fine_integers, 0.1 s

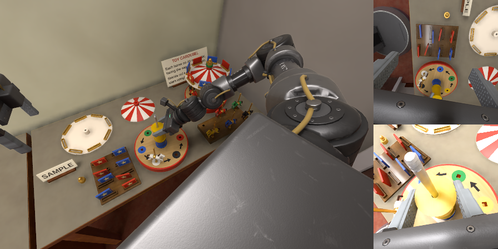R 495 -263 165, 57 48 -67, 65 -76 0, 54. L 551 55 422, 0 0 -100, 91 -41 0, 110. Base. Camera 103 -53 758, 43 -43 -80, -71 -71 0
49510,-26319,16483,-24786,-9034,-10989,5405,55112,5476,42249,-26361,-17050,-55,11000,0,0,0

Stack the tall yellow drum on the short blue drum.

49510,-26369,16216,-24794,-9036,-10985,4459,55084,5459,42268,-26361,-17050,-57,11000,-15,0,-2
